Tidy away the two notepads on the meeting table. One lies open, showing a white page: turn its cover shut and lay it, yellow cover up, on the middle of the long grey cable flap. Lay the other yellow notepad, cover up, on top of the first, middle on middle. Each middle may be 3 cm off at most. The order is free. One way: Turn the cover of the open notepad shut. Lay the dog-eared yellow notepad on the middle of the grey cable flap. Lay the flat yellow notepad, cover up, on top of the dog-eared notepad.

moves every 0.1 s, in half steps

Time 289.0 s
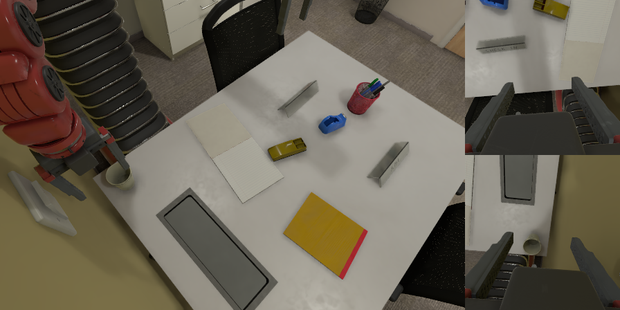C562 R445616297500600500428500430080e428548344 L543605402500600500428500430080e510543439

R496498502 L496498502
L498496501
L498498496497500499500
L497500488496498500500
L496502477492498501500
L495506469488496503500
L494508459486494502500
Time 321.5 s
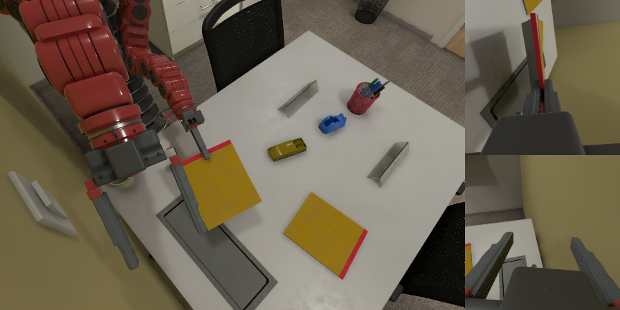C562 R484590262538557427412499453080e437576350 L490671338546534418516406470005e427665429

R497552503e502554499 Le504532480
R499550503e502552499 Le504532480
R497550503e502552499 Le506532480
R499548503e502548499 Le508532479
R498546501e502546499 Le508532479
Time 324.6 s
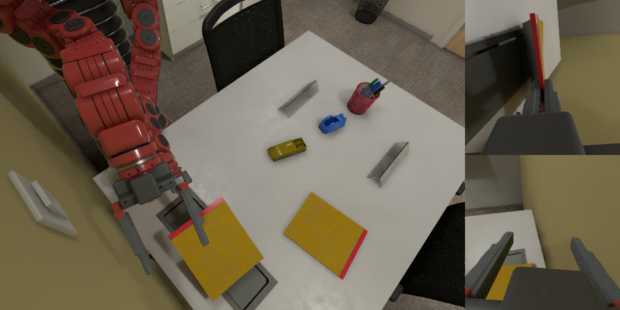C562 R484610262538557427412499453080e437597350 L487678292556539427524408469005e434665389

L492570510510500508500
L492562510514500511500
L493554510517500514500
L493548510521500517500
L495546509523500518500
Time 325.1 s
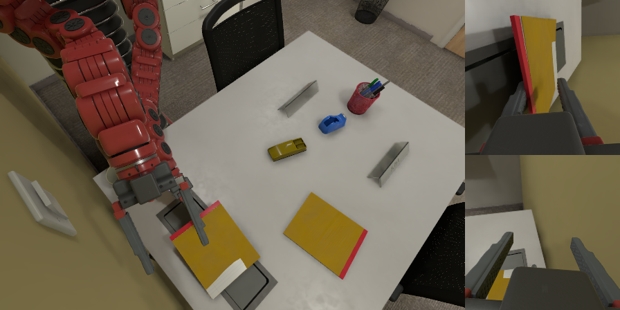C562 R484610262538557427412499453080e437597350 L486693294553551432531414460041e435666388

L493540510523500516500
L490526516517500512500
L483514525
L475504533
L472500535
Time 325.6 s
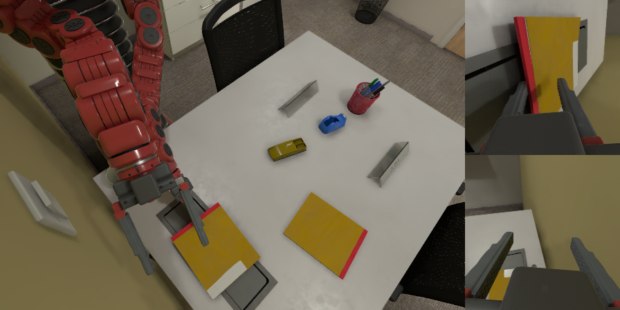C562 R484610262538557427412499453080e437597350 L484699297549561438538421452041e435664387

L474494534
L476492535500500500540
L484480538
L494456540
L501432546
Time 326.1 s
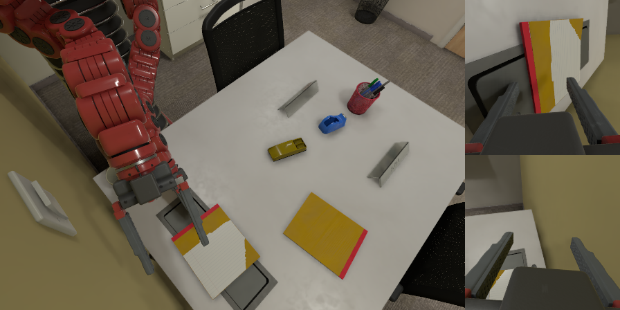C562 R484610262538557427412499453080e437597350 L479696304548562438538421451073e429666392

L505414550
L506418548
L508428538
R499498503 L504454524
hold
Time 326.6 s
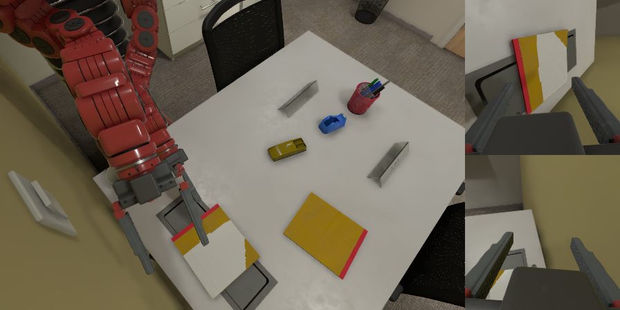C562 R484610262538557427412499453080e437597350 L480682312548561438538421452080e426662394

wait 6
L501496502
hold
hold
hold
L504494494498502496500
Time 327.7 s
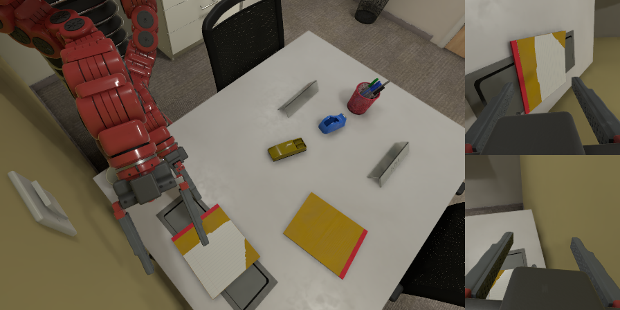C562 R484610262538557427412499453080e437597350 L481681313549562438538421451080e425661394

L510488482497504493500
L517482466494508487500
L528478450493512484500
L540476438491516480500
L552476430487518477500
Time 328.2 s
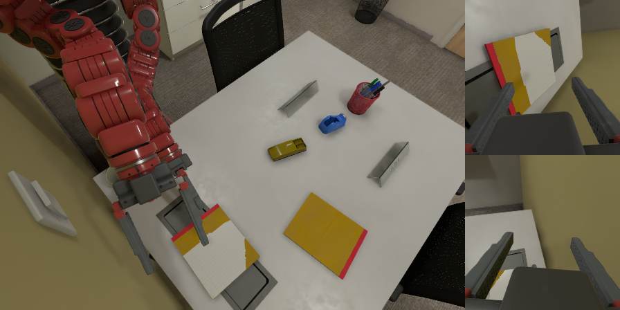C562 R484610262538557427412499453080e437597350 L486678304550554433527416452080e430661392

L568476427485518476500
L582480430485518476500
L602484439484516479500
L622490454483512481500
L645494472480508485500e630498501
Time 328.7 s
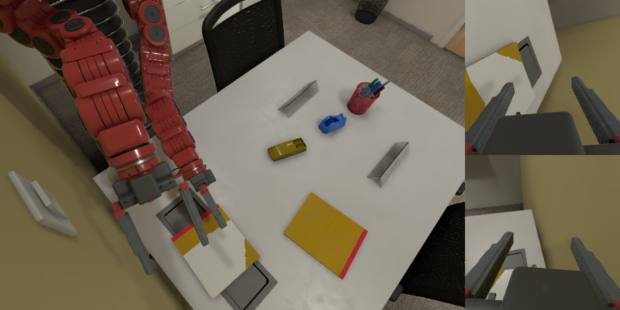C562 R484610262538557427412499453080e437597350 L501675292550541424511410458080e448660388

L665494496480502489500e634494510
L688492523477496493500e636494520
L701486547476488495500e634482529
L708486573475482498500e628478536
L706478591475478498500
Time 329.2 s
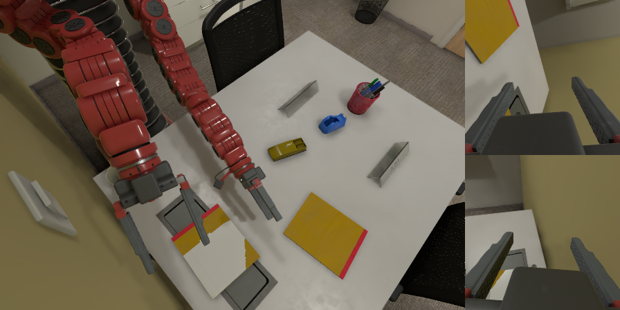C562 R485610262538557427412499453080e437597350 L541674296556526421507404473080e473658392

L696476605477476497500
R496498502 L681478614479472496500
L658474611479474498500
L627476601482476499500
L597482583487482499500
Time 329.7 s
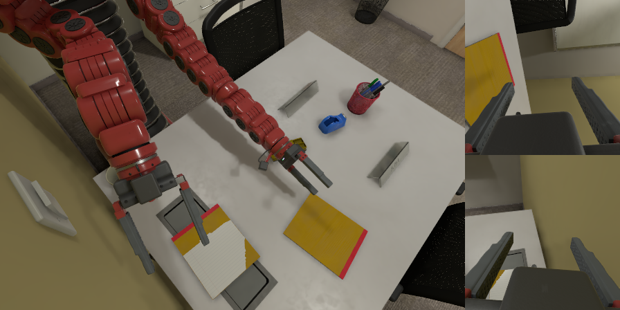C562 R484610262538557427412499453080e437597350 L574670317569515429509401489080e491654401

L560490556493488499500
L533492534495492498500
hold
hold
hold
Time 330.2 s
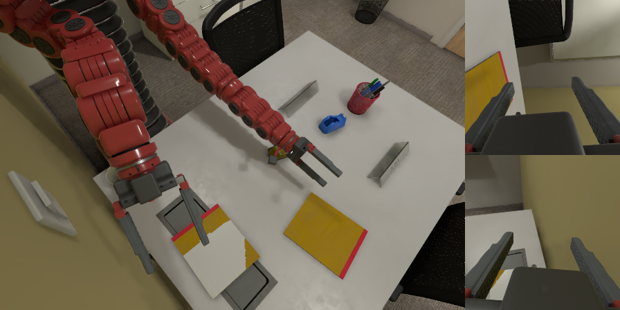C562 R484610262538557427412499453080e437597350 L580669322572512432509401492080e494654403

hold
hold
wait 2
L496496500
hold
hold
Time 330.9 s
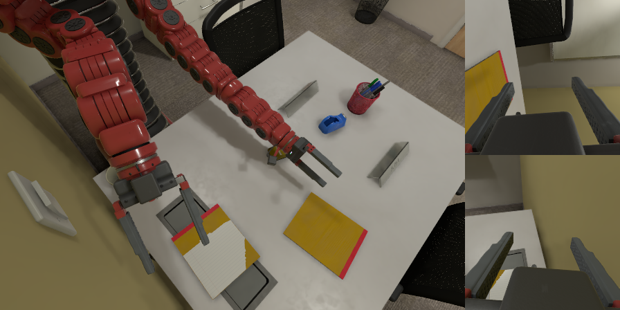C562 R484610262538557427412499453080e437597350 L579669322572512432509401492080e494654403

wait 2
R498500501 L499498503
R496512502e501512497 L499510503e506504495
R496530502e501530497 L499528503e506520495
R498550501e501550497 L498548501e506534495
R498560501e501560497 L500560500e507540492
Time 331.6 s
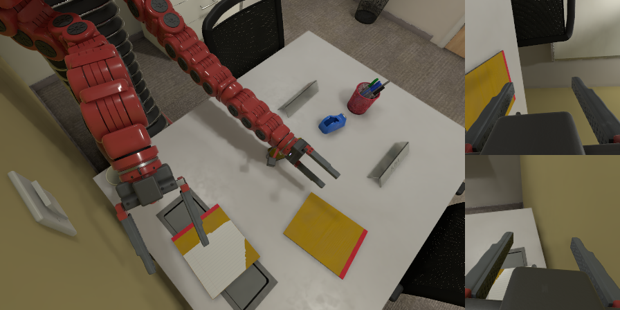C562 R484615263538557427412499453080e437602350 L579673322572512432509401492080e494657403

R498562501e501562497 L498562501e506544493
R496554502e502556499 L498556501e505544496
R498552501e502554499 L496552502e505546496
R498550501e502552499 L499552503e505544496
R498550501e504550498 L498550501e505546496
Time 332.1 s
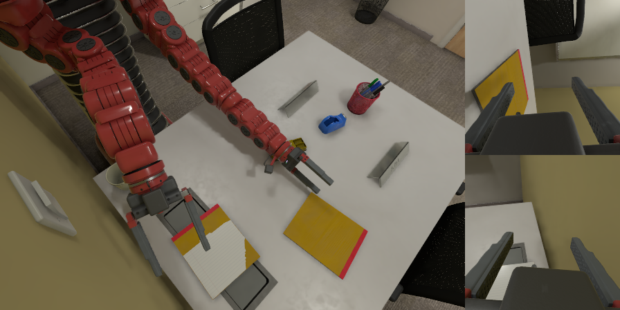C562 R484626262538557427412499453080e437613350 L580685322572512432509401492080e494668403

R498538501e504538498 L498538501e503544497
Le503528497
hold
hold
hold
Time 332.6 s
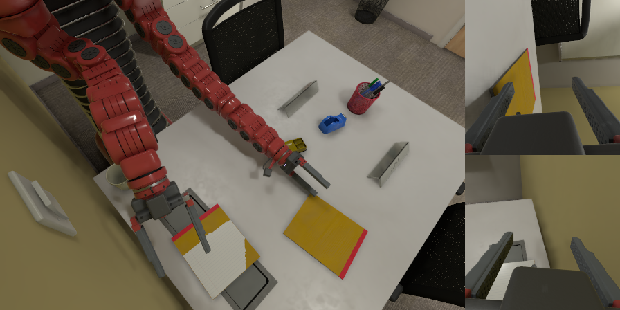C562 R484631262538557427412499453080e437618350 L580690322572512432509401492080e494675403

hold
L500508500
L500518500
L498524501
L495524504
